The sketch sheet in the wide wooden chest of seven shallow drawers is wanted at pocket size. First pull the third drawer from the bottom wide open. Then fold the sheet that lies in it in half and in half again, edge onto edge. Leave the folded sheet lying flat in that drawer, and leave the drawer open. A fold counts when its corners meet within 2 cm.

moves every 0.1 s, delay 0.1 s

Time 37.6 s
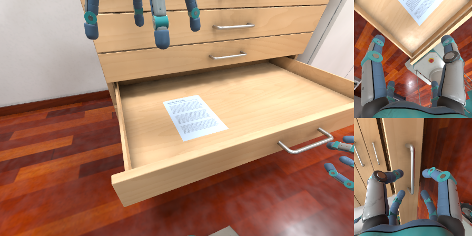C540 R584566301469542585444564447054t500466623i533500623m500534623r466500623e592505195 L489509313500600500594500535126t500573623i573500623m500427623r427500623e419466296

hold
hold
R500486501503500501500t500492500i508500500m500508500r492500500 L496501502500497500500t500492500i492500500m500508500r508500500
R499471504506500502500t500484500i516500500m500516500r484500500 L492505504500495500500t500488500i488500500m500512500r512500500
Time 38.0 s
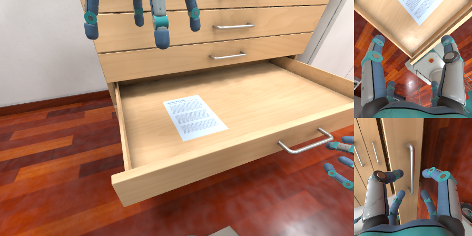C540 R584565301468541586444565448056t500465623i534500623m500535623r466500623e591505194 L488510313500600500593500537126t500571623i571500623m500429623r429500623e418466296

R497460509509500503500t500479500i522500500m500522500r478500500 L489508506500492500500t500489500i489500500m500511500r511500500
R495457514510500504500t500484500 L487508507500491500500t500491499i491500499m500509499r509500499
R494469520505499501500 L488507507500492500500t500494500i496500500m500504500r504500500
R494485524499498498500e539496518 L491505505501494500500t500498500i499500500m500501500r501500500
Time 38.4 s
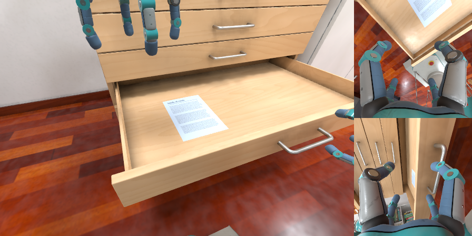C540 R582549307467530589442568455097t500445623i555500624m500555624r445500623e593502194 L483513316501600500588500547102t500557623i558500623m500442623r442500623e414468295

R493492526496498497500e556489528 L493504505501495501500t500498501i489500501m500511501r511500501
R492493526496499498500e569479541 L492505504500495501500t500501500i498500500m500502500r502500500
R492496525497498498500e573472556 L493505504500495500500t500497500i491500500m500509500r509500500
R493498524497498498500e562474566 L493504504500495500500t500500499i503500499m500497499r497500499
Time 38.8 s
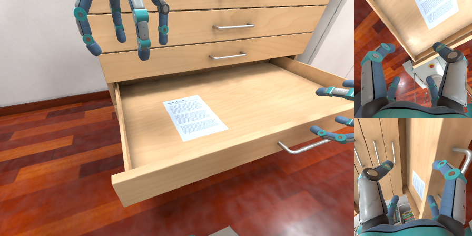C540 R579547318465536586446567450099t500444623i556500623m500556623r444500623e621494212 L479516318500600500584500554096t500556624i553500624m500447624r447500624e411470294

R494501524496499497500e546480563 L493503504500495500500
R493501527496499497500e531489560 L492504504500495500500t500501500
R491501536495498495500e527488575 L490504505500493500500
R487503546493497495500 L487510507499491500500
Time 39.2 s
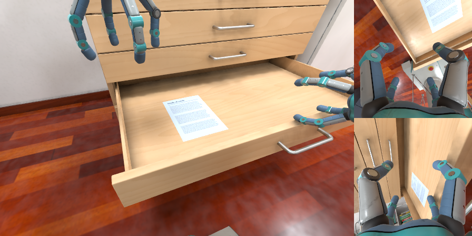C540 R576548331465544583451566444099t500444623i556500623m500556623r444500623e637488241 L476519320500600500579500561098t500556623i555500623m500445623r445500623e409471294

R484502550491496494500 L486510509500490500500m500499500r499500500
R482502549491496494500 L486509508501490500500
R478503543491496493500e488484578 L486509508500491500500
R474503535491496493500e484492562 L486509508500491500500
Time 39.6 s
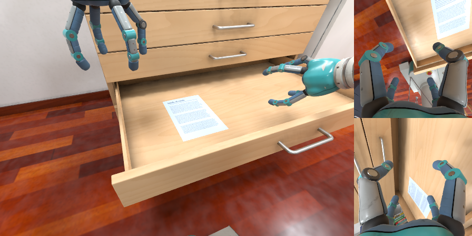C540 R567551351465558574461562433099t500444623i556500623m500556623r444500623e637479280 L469523324500600500569500572099t500556623i555500623m500444623r444500623e404474292

R470503526490494492500e482499550 L486509508500490500500
R467504519489492490500e481507542 L486509508500490500500
R462504512488491490500e480518535 L486509508500490500500
R458506506488491490500e476527533 L486510508500490500500
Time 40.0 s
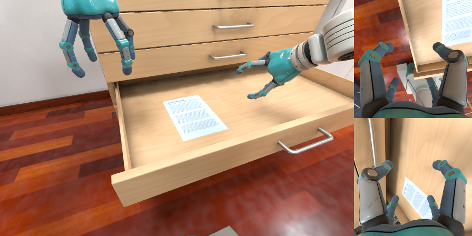C540 R553554360468573560477555420099t500444623i556500623m500556623r444500623e629483299 L463528328500600500557500582099t500556623i555500623m500444623r444500623e401476290

R455506503488490490500e471529534 L486509508500490501500
R454506502488490490500e465528536 L485510508500490501500
R456507500489491490500 L487507508501492500500
R459508498489491490500 L490506506500494500500
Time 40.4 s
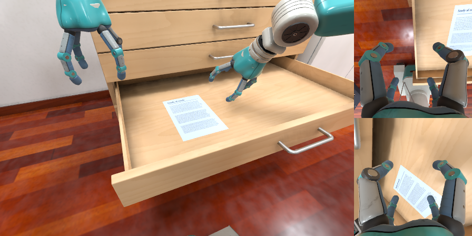C540 R534558360473587541497542409099t500444623i556500623m500556623r444500623e615495314 L457533332500600500545500589099t500556623i555500623m500444623r444500623e398478289

R465508497489491490500 L495503503500496500500
R473508496488491490500
R478508494488491490500 L500498499
R479509492489491489500
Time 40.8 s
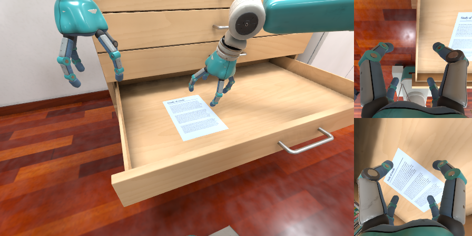C540 R521562358483596521516524404099t500444623i556500623m500556623r444500623e599501324 L455534332500600500542500591099t500556623i555500623m500444623r444500623e398479289

R479510492489491489500
R479510492489491490500
R482508492490492492500
R486506493492493493500
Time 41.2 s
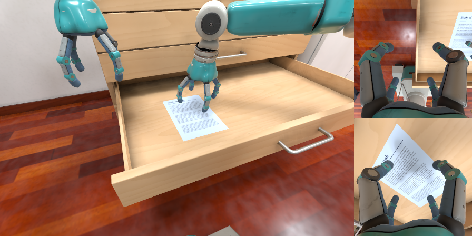C540 R514567355495600506530507405099t500444623i556500623m500556623r444500623e587504329 L455534332500600500542500591099t500556623i555500623m500444623r444500623e397479289

R492503496496496496500
R497500499499499499500
R500499500
hold
hold
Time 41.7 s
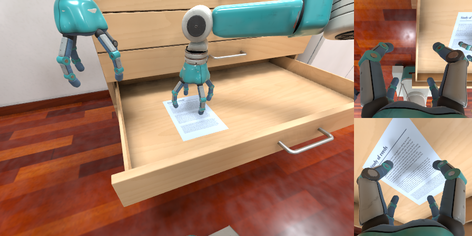C540 R511568353500600500535500406099t500444623i556500623m500556623r444500623e579505331 L455534332500600500542500591099t500556623i555500623m500444623r444500623e397479289

hold
hold
L501497499
hold
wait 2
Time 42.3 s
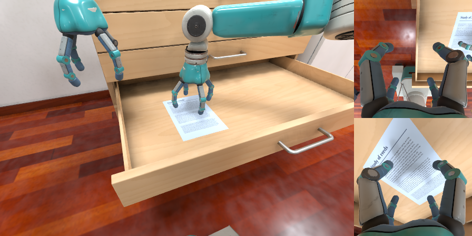C540 R511568353500600500535500406099t500444623i556500623m500556623r444500623e579505331 L455533332500600500542500591099t500556623i555500623m500444623r444500623e398479289

Ri501500500r499500500
Rt500496501i510500499m500504501r493500499
Rt500490501i524500495m500510501r480500497
Rt500487500i534500488m500514500r469500491
Rt500488499i529500487m500512499r471500489
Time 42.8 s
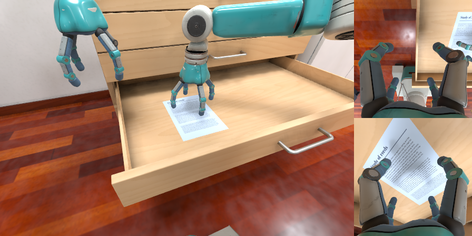C540 R511568353500600500535500406117t500435624i577500620m500566624r426500621e579505331 L455533332500600500542500591099t500556623i555500623m500444623r444500623e398479289

Ri519500489r480500490
hold
Rr494500495
hold
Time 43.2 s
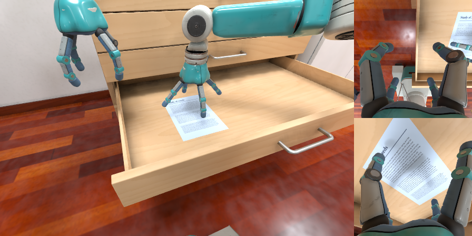C540 R511568353500600500535500406126t500427623i595500609m500573623r406500611e579505331 L455533332500600500542500591099t500556623i555500623m500444623r444500623e398479289

Rt500508500m500493500r498500498
R500501499t500513500m500488500
R500503499t500512500m500488500
R500504499t500509500m500489500
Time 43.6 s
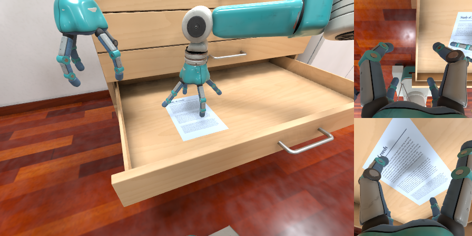C540 R511569353500600500535500406110t500439623i596500609m500562623r406500611e579505331 L455533332500600500542500591099t500556623i555500623m500444623r444500623e398479289

R500504499t500507500m500489500
R500504499t500505500m500489500
R500504499t500505500m500489500
R500504500t500506500m500496500
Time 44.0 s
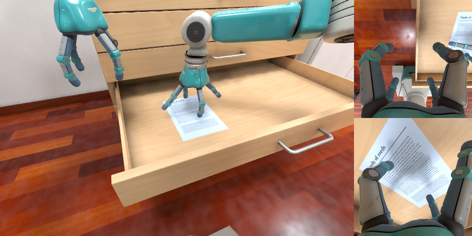C540 R511572353500600500535500406090t500446623i596500609m500550623r406500611e579506331 L455533332500600500542500591099t500556623i555500623m500444623r444500623e398479289

R501504500t500507500m500496500
R500504499t500498500m500497500
R500505499t500505500i498500502m500484498r499500499
R500505499t500502500i501500500m500499500r498500498
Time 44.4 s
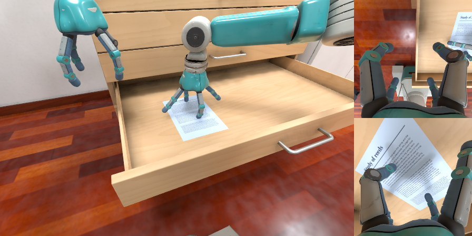C540 R511575353500600500535500406080t500450623i596500609m500544623r406500611e578507330 L455533332500600500542500591099t500556623i555500623m500444623r444500623e398479289

R500504499t500504500
R500502499t500502500r497500497
R500501500
R500500500
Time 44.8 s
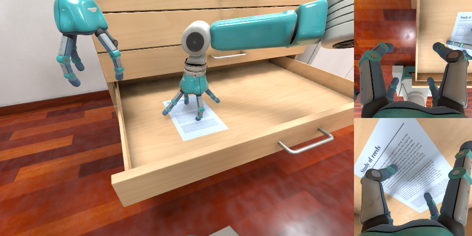C540 R511576353500600500535500406077t500454623i595500609m500545623r406500611e578508330 L455533332500600500542500591099t500556623i555500623m500444623r444500623e398479289

hold
hold
hold
hold
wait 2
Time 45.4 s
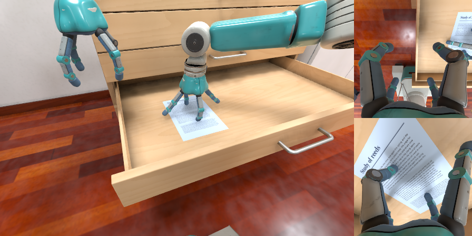C540 R511577353500600500535500406078t500454623i595500610m500545623r406500611e578508330 L455533332500600500542500591099t500556623i555500623m500444623r444500623e398479289

hold
R501500499
R501503499
R500504500
R500503500
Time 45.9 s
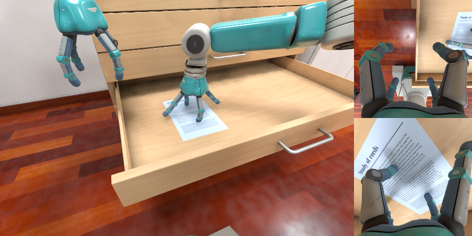C540 R511578353500600500535500406078t500454623i595500610m500546623r406500611e578509329 L455533332500600500542500591099t500556623i555500623m500444623r444500623e398479289

R500498499
R500498499
hold
hold
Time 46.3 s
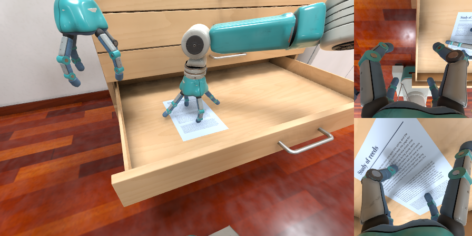C540 R511578352500600500535500406078t500454623i595500610m500546623r406500611e578509329 L455533332500600500542500591099t500556623i555500623m500444623r444500623e398479289

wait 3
R500500500
R500501500
R500502499
hold
hold
Rt500506500m500494500
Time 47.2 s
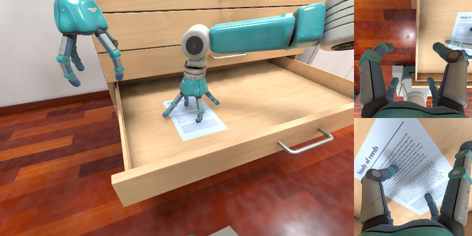C540 R511578353500600500535500406079t500454623i595500610m500546623r406500611e578509329 L455533332500600500542500591099t500556623i555500623m500444623r444500623e398479289

Rt500512500m500488500
hold
R501501499t500512499m500488500
Rt500513499m500488500
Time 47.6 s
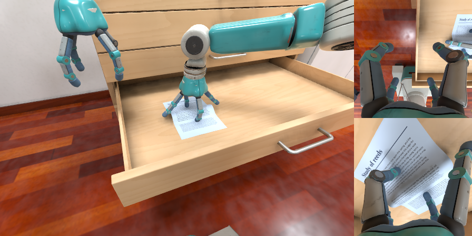C540 R510578353500600500535500406061t500464623i595500610m500538623r406500611e578509329 L455533332500600500542500591099t500556623i555500623m500444623r444500623e398479289

Rt500512500m500488500
Rt500505500m500489500
Rt500504500m500496500
Rm500496500
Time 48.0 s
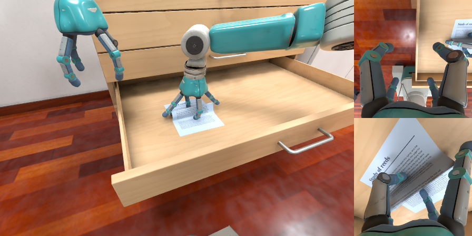C540 R510578353500600500535500406039t500475623i595500609m500527623r406500611e578509329 L455533332500600500542500591099t500556623i555500623m500444623r444500623e398479289

Rt500507498i500500499m500492498r498500498
Rt500515494i498500502m500479491r501500500
R501502500t500521489i495500504m500471484r503500502
Rt500515493i494500505m500480489r505500504
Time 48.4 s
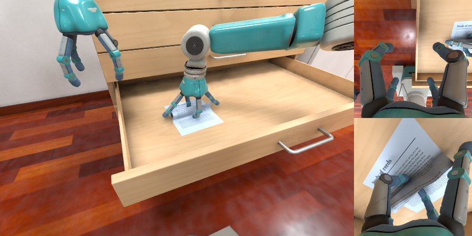C540 R511579353500600500535500406016t500485620i593500611m500515619r408500612e578509329 L455533332500600500542500591099t500556623i555500623m500444623r444500623e398479289

Rt500504499i494500505m500495499r504500503
R500500499t500498503i495500504m500503504r503500502
Rt500496504i496500503m500505505r503500502
Rm500505505r501500500
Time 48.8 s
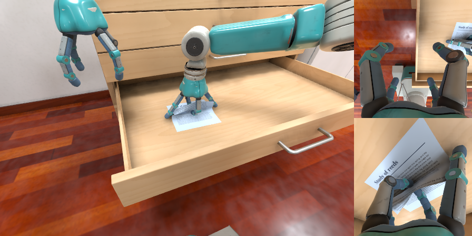C540 R511579352500600500535500406004t500491618i587500616m500508617r415500617e578509329 L455533332500600500542500591099t500556623i555500623m500444623r444500623e398479289

R500500500t500499503i500500499r498500498
R500501500i503500498m500502503r495500496
Rt500498503i504500497m500502503r493500495
Ri506500495m500503503r492500494
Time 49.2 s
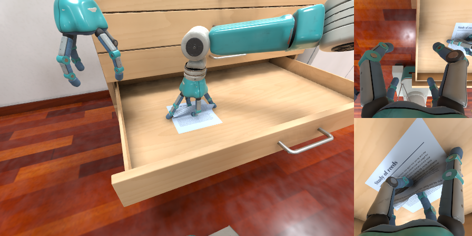C540 R511579353500600500535500406005t500492620i586500617m500510620r417500619e578509329 L455533332500600500542500591099t500556623i555500623m500444623r444500623e398479289

Rt500496503i506500495r492500494
Ri506500495r492500494
R501501500i506500495m500504502
Ri506500495r494500495
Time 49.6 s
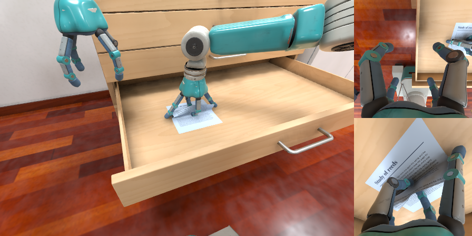C540 R511579353500600500535500406004t500493620i589500615m500510620r411500614e578509329 L455533332500600500542500591099t500556623i555500623m500444623r444500623e398479289

hold
Ri505500496m500504502
R501501499r497500497
hold
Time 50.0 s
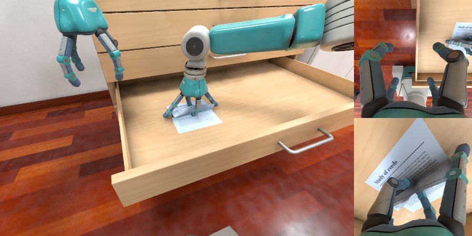C540 R511578353500600500535500406005t500492621i593500612m500511621r408500612e578509329 L455533332500600500542500591099t500556623i555500623m500444623r444500623e398479289

hold
hold
Ri501500499
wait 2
Rt500496502
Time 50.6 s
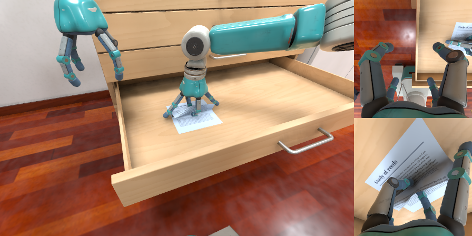C540 R511578353500600500535500406006t500492621i594500611m500511621r409500613e578509329 L455533332500600500542500591099t500556623i555500623m500444623r444500623e398479289

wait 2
R500499500t500498501m500501501
Rt500505498i500500499m500491496r497500498
R500498499t500513492i498500501m500479487r499500500
R501497499t500519487i496500503m500473479r502500502
R501496499i496500503m500476481r505500504
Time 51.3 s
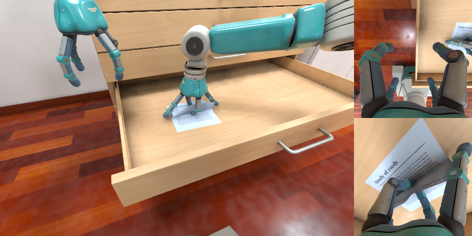C540 R511578352500600500535500406000t500495620i590500613m500507619r408500612e578509329 L455533332500600500542500591099t500556623i555500623m500444623r444500623e398479289

R500495499i497500502r506500504
Ri498500501
R500496500r503500502
Ri501500499r505500503
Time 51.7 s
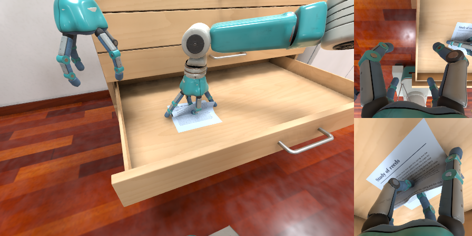C540 R511577352500600500535500406000t500495619i583500619m500507619r414500617e578509329 L455533332500600500542500591099t500556623i555500623m500444623r444500623e398479289

R500496500r506500503
R499491499r505500503
R498485499r505500503
R497478500i503500498r505500503
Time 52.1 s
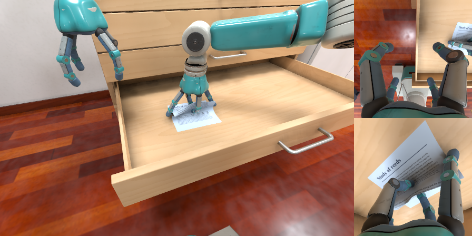C540 R511575352500600500535500406000t500495619i581500620m500507619r418500619e579507330 L455533332500600500542500591099t500556623i555500623m500444623r444500623e398479289

R496473501r504500502
R494472501505500501500r502500501
R492474502510500503500r501500500
R489475504513500505500r502500501
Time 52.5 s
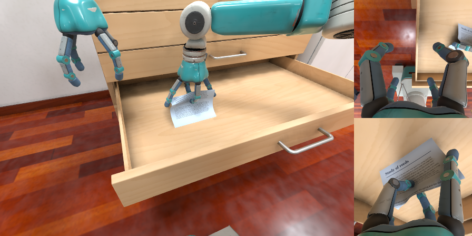C540 R508564353499600505535505406000t500495619i581500620m500507619r421500621e579503332 L455533332500600500542500591099t500556623i555500623m500444623r444500623e398479289

R488478505515500506500
R488484505517500506500r502500501
R489490505517500506500
R491495505517500506500
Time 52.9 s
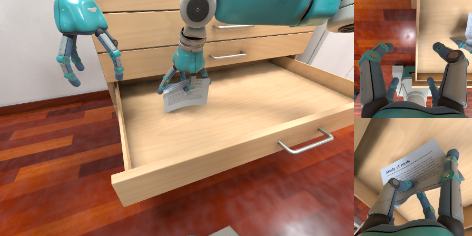C540 R503556356490595528533530411000t500495619i581500620m500507619r423500622e581502332 L455533332500600500542500591099t500556623i555500623m500444623r444500623e398479289

R493498505517500507500r501500500
R493500504517499507500
R493502504517499506500r501500500
R493502505517500506500
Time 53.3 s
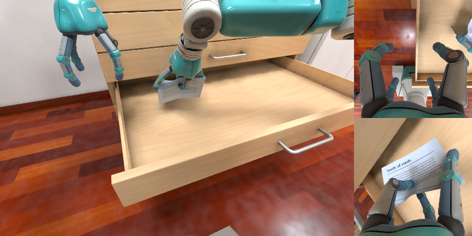C540 R500555358482586549530552420000t500495619i581500620m500507619r424500622e582505330 L455533332500600500542500591099t500556623i555500623m500444623r444500623e398479289

R494503505517500506500
R494504503518500506500
R495505501517500506500
R496507499514500505500
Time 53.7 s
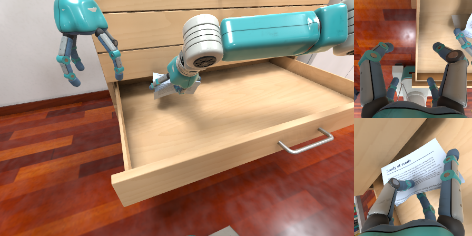C540 R496557360474566571523575438000t500495619i582500620m500507619r425500622e582513325 L455533332500600500542500591099t500556623i555500623m500444623r444500623e398479289

R498510497511500504500
R501514491
R504515486502500501500
R506514484
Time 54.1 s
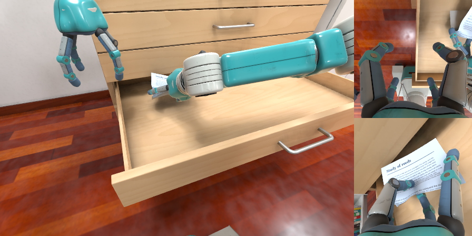C540 R496563358471555578520583448000t500495619i582500620m500507619r425500622e582519320 L455533332500600500542500591099t500556623i555500623m500444623r444500623e398479289

R507513483
R506511482
R507510482
R506507485
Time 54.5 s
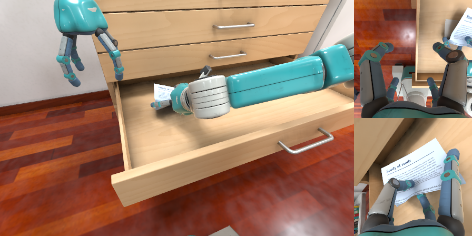C540 R498569351471555579519584449000t500495619i582500620m500507619r425500622e585522316 L455533332500600500542500591099t500556623i555500623m500444623r444500623e398479289

R504505488
R502502493
hold
hold
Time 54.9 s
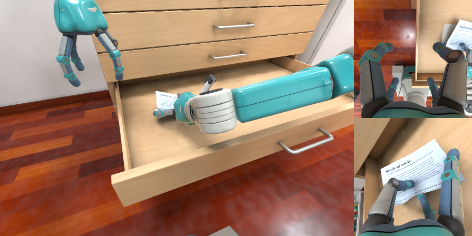C540 R500571347471555578519584449000t500495619i582500619m500507619r424500622e585524314 L455533332500600500542500591099t500556623i555500623m500444623r444500623e398479289

hold
hold
hold
hold
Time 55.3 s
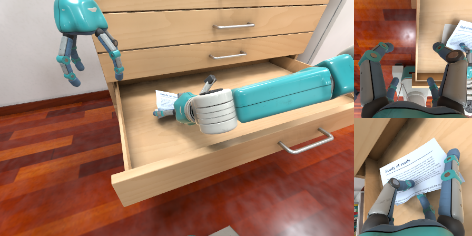C540 R500571347471555578519584449000t500495619i582500619m500507619r424500622e585524314 L455533332500600500542500591099t500556623i555500623m500444623r444500623e398479289

hold
Ri503500498
Rt500506494i506500496m500486489r495500498
Rt500489501i507500495m500506500r488500494
Rt500476504i510500492m500521504r484500491
Rt500474505i507500494m500526505
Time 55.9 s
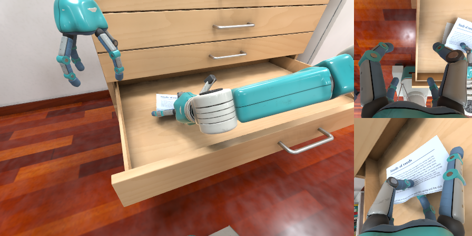C540 R500571347471555578519584449012t500486620i587500616m500511619r414500617e585524314 L455533332500600500542500591099t500556623i555500623m500444623r444500623e398479289

Rt500483503i507500495m500520504r491500493
Rr494500495
Rt500499500m500503500r495500496
Ri504500496
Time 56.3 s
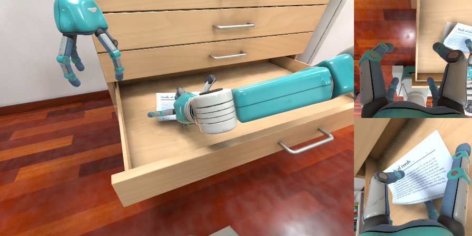C540 R500571347471555578519584449048t500469623i593500612m500531623r405500610e585524314 L455533332500600500542500591099t500556623i555500623m500444623r444500623e398479289

Ri504500497
hold
hold
hold
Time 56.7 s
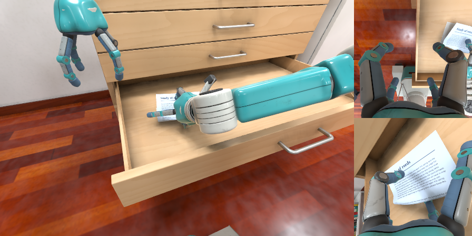C540 R500571347471555578519584449048t500469623i596500608m500530623r404500609e585524314 L455533332500600500542500591099t500556623i555500623m500444623r444500623e398479289

hold
R500499499
R502498495
R503498491
R505497488
R506496485
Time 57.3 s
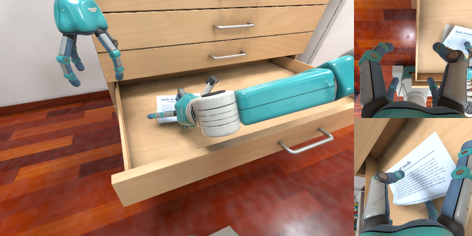C540 R501571343471555578519584449048t500469623i596500608m500530623r404500609e586524313 L455533332500600500542500591099t500556623i555500623m500444623r444500623e398479289

R506495484
R505494485
R505492486
R505491487
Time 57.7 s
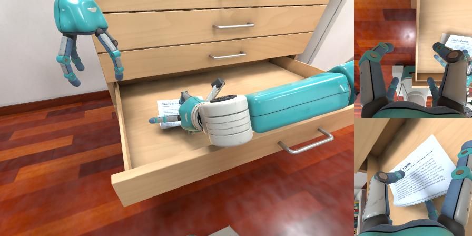C540 R504568337471555578519584449048t500469623i596500608m500530623r404500609e589525311 L455533332500600500542500591099t500556623i555500623m500444623r444500623e398479289

R505491489
R504493491
R502496495
hold
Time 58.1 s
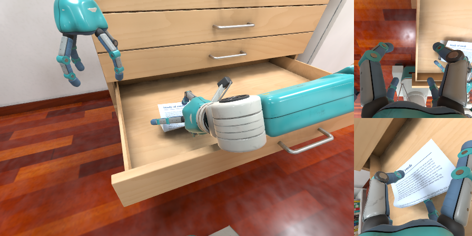C540 R505566333471555578519584449048t500469623i596500608m500530623r404500609e590525310 L455533332500600500542500591099t500556623i555500623m500444623r444500623e398479289

hold
R499500502496500498500t500492500m500508500
R498501506491500497500t500484500m500517500
R498501509487500496500t500477500m500524500
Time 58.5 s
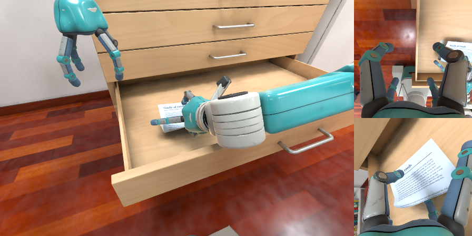C540 R505567334472561575521580443061t500462624i596500608m500537623r404500609e589524311 L455533332500600500542500591099t500556623i555500623m500444623r444500623e398479289

R497501509486500495500t500475500m500527500
R497501508485500494500t500473499m500528499
R497501508485500494500t500482500
R497501508485500494500m500514499
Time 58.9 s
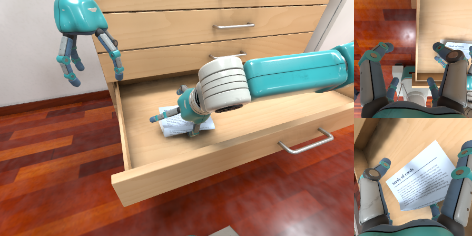C540 R504568338478577560527563428119t500431624i596500608m500563625r404500609e587520317 L455533332500600500542500591099t500556623i555500623m500444623r444500623e398479289

R498503507484500494500t500495500m500512498
R499503505484500495500t500497499m500512497
R499502503485500495500t500499499m500510496
R499500502487500495500m500503499
